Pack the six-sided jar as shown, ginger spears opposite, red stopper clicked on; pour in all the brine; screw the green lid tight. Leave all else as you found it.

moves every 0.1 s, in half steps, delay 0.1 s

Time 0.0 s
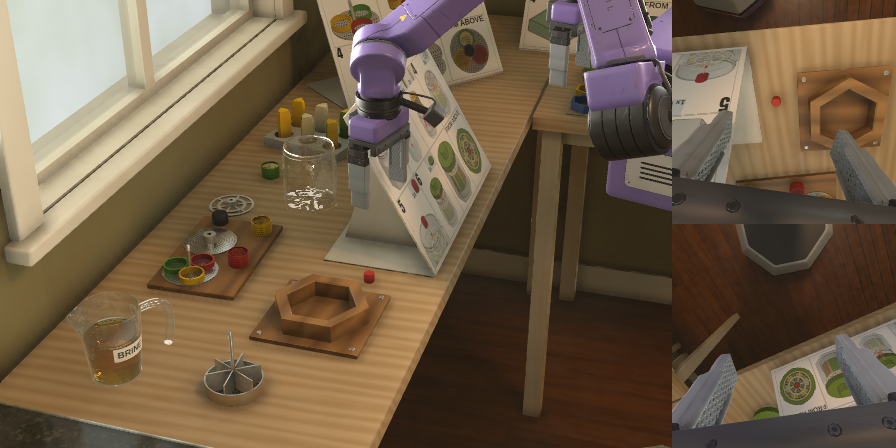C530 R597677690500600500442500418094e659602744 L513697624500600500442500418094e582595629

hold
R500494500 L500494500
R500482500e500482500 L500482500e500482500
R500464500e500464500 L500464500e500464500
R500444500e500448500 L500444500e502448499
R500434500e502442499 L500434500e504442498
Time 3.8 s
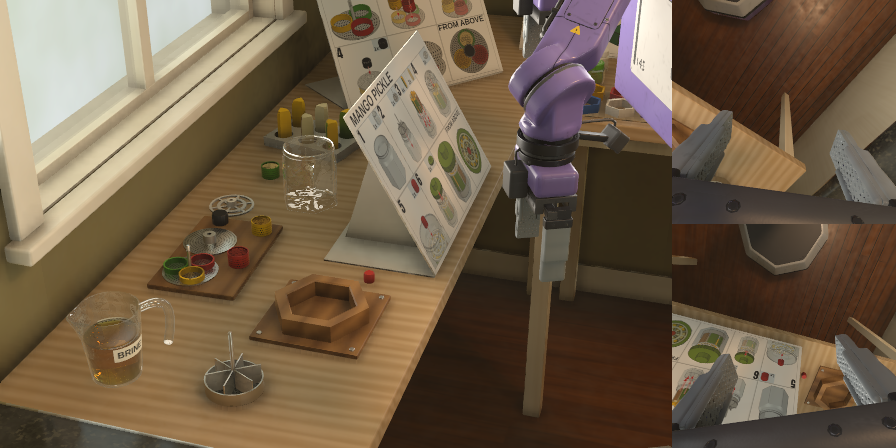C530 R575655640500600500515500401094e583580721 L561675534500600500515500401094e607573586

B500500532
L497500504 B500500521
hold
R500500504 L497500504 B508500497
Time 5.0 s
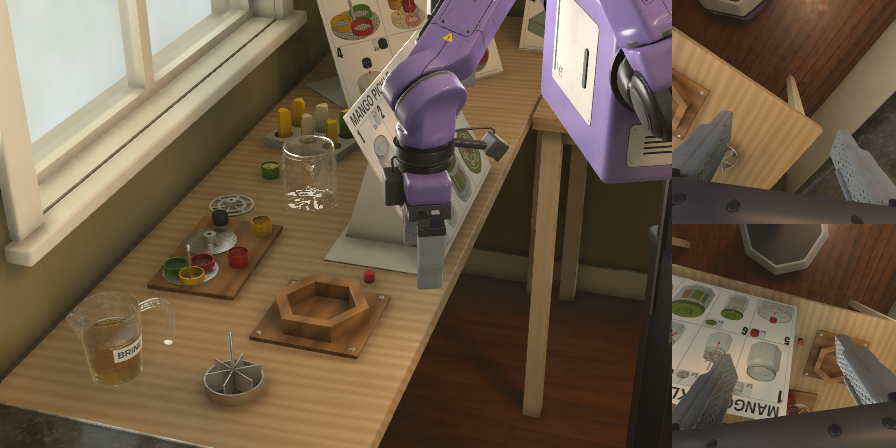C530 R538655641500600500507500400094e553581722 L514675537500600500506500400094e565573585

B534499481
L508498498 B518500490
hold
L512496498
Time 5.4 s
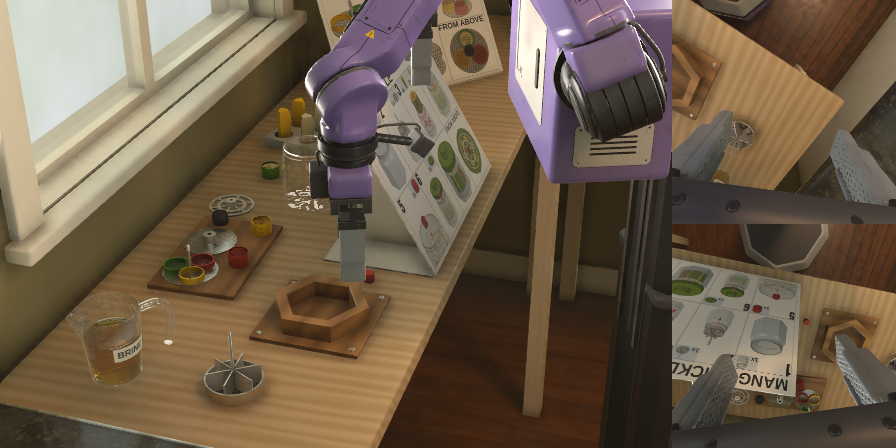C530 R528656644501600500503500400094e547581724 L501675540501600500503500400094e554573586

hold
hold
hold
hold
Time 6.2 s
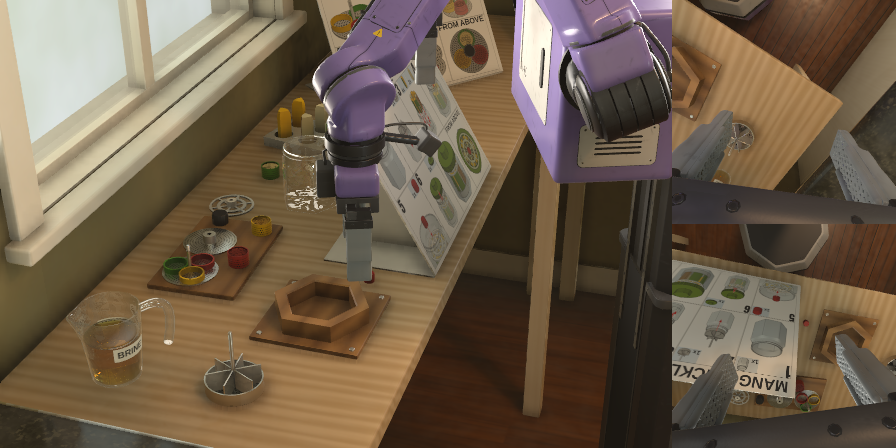C530 R530655644500600500503500400094e548581723 L502675540500600500503500400094e555573586

hold
hold
hold
R481504516
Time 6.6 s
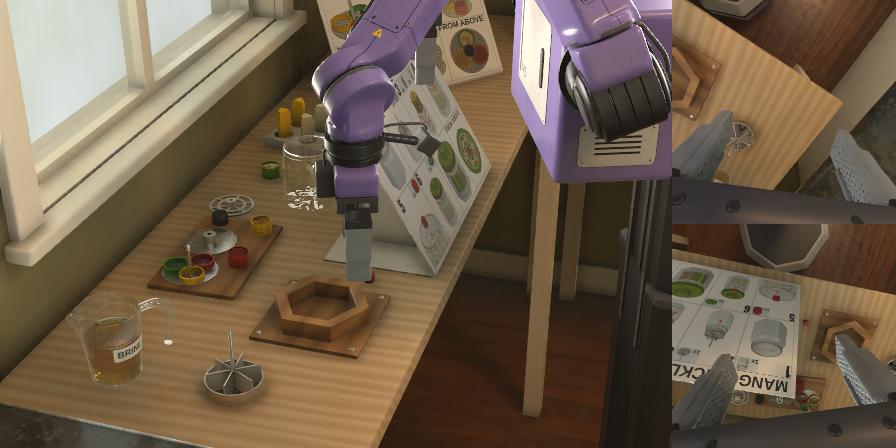C530 R530655644500600500503500400094e548581723 L502675540500600500503500400094e555573586

R457508534500502500460
R420516559500508500460
R391522581500514500460
R375530597500520500478
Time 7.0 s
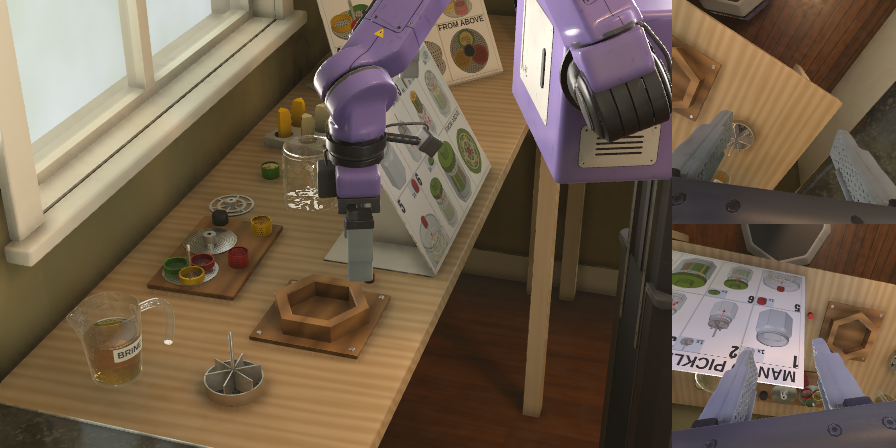C530 R520657651500600499500499400043e547584728 L502675540500600500503500400094e555573586

R369536604501526502500
R374552604501528502500e490534532
R380568603503530501500
R392592597503530501500
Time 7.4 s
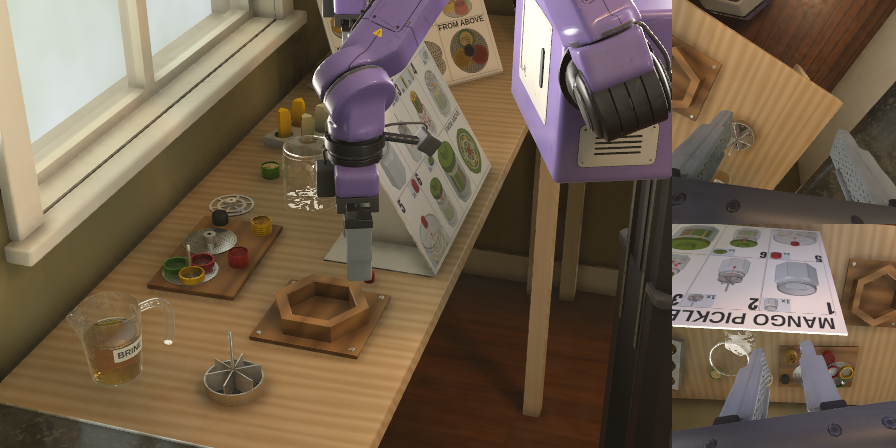C530 R500664666500600499486499401032e545590734 L502675540500600500503500400094e555573586

R404612593503530501500
R419628587501530502500
R428638583501528502500
R442640575501524502500
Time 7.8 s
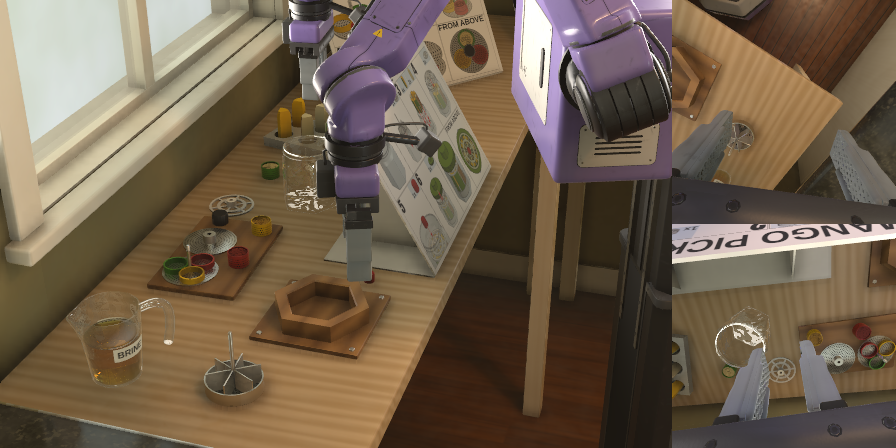C530 R486682680501600500470500404032e540598737 L502675540500600500503500400094e555573586

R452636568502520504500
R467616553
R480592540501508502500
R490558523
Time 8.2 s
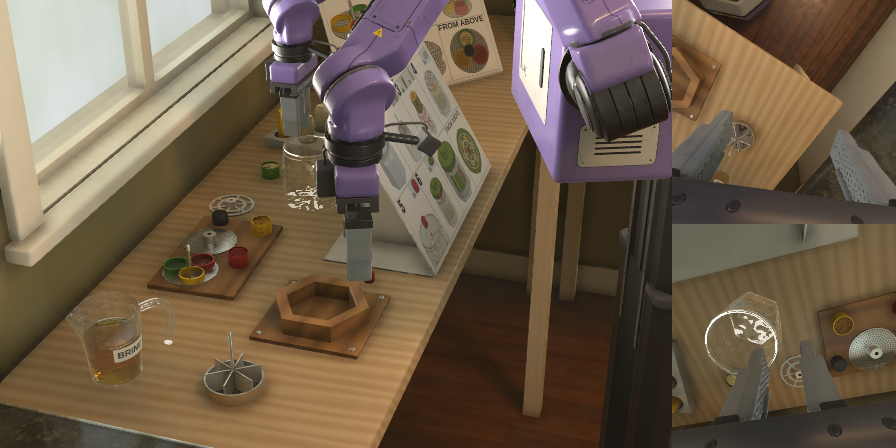C530 R480702689500600500462500407032e534607738 L502675540500600500503500400094e555573586

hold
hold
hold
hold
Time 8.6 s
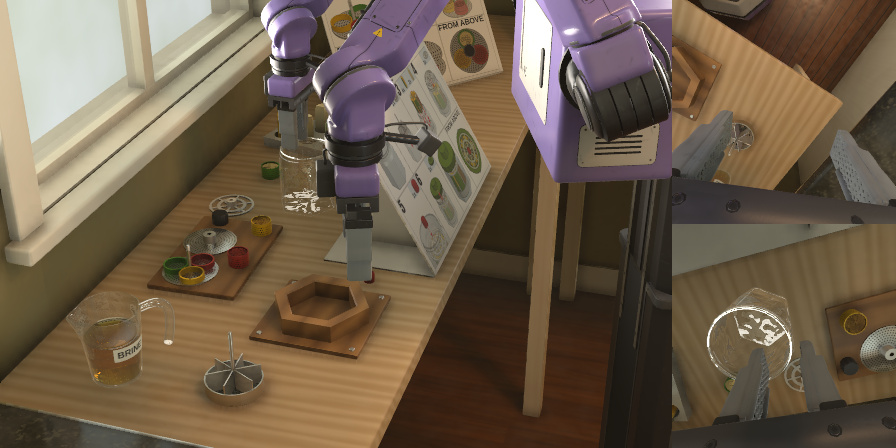C530 R479705691500600500462500408032e534608739 L502675540500600500503500400094e555573586

hold
R493500486
R486498473
R482500462
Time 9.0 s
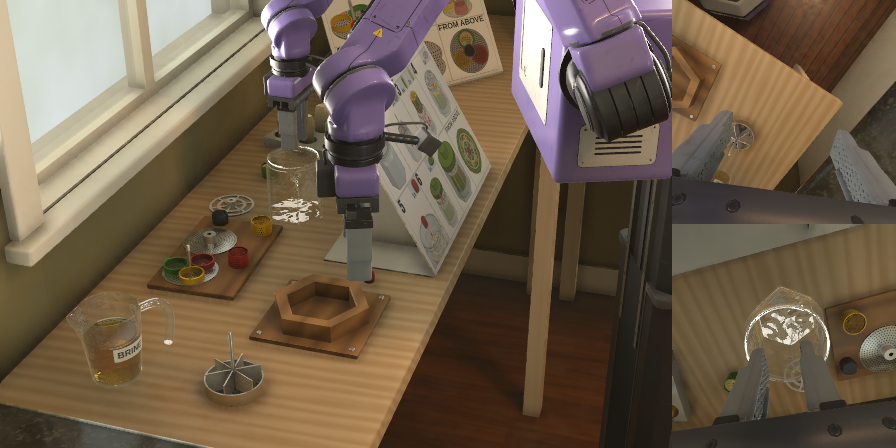C530 R478705689500600500462500408032e533608738 L502675540500600500503500400094e555573586

R484500461
R490500472
hold
hold
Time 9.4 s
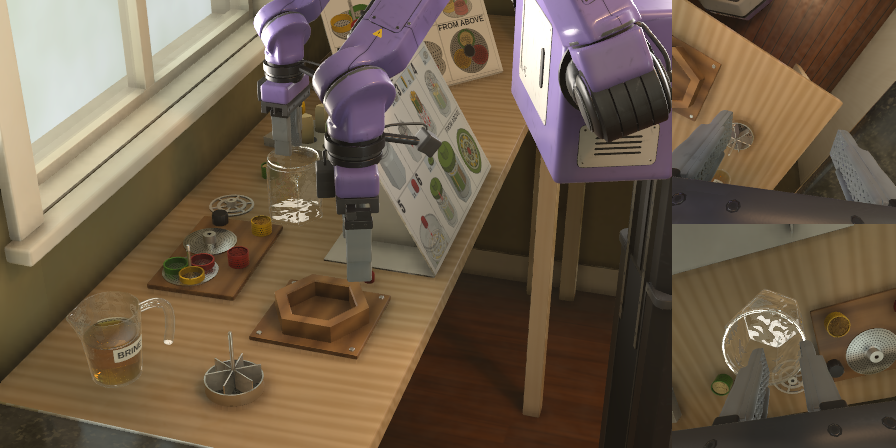C530 R476706684500600500462501408032e530609734 L502675540500600500503500400094e555573586

hold
hold
hold
R493500490
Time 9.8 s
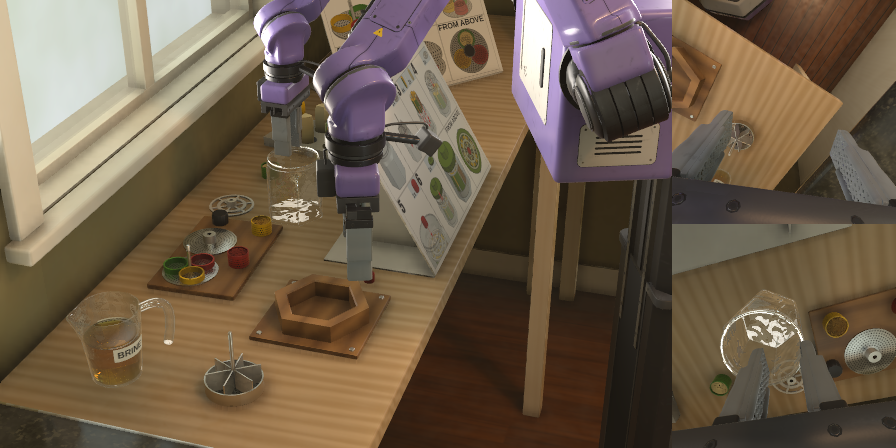C530 R476705684500600500462500408032e530609734 L502675540500600500503500400094e555573586

R488498481
R483498475
R484500477
R487500484
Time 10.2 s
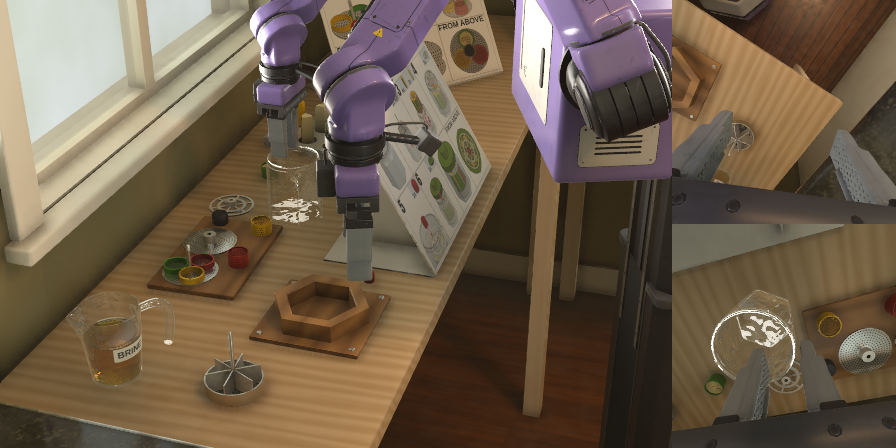C530 R474705681500600500462500408032e527609731 L502675540500600500503500400094e555573586

R493500490
hold
hold
hold
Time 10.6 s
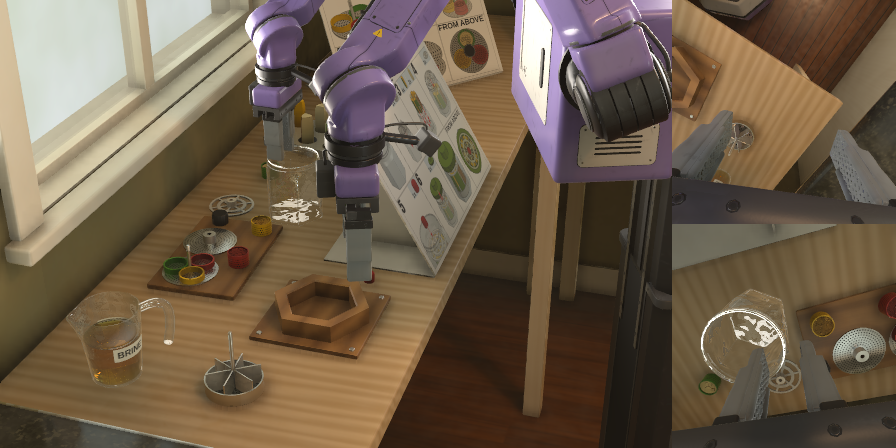C530 R473705680500600500462500408032e527609730 L502675540500600500503500400094e555573586

hold
R498522501500504500500
R498548501
R499576503500504500500
R499588503
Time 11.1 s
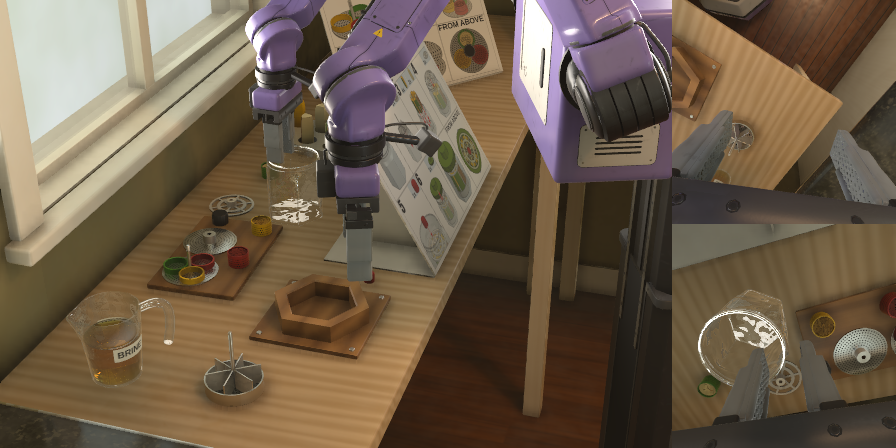C530 R473709680500600500460500408032e525612729 L502675540500600500503500400094e555573586

R498584501
R500568500
R502542499
hold
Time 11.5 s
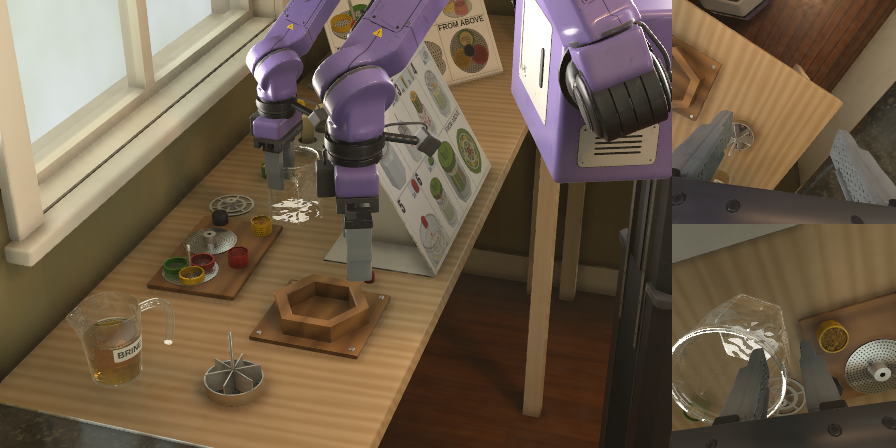C530 R473722680500600500460500408032e522618728 L502675540500600500503500400094e555573586

R500506500
hold
hold
R500500500500500500468
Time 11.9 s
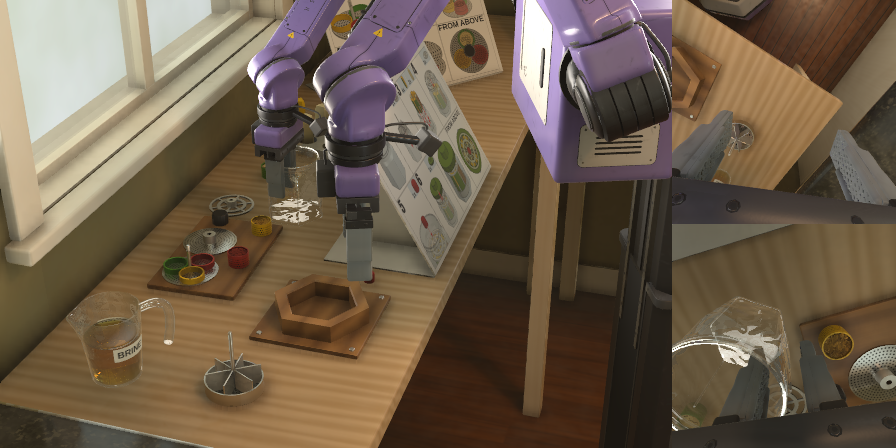C530 R473723680500600500460500408032e521619727 L502675540500600500503500400094e555573586

hold
hold
hold
hold
hold
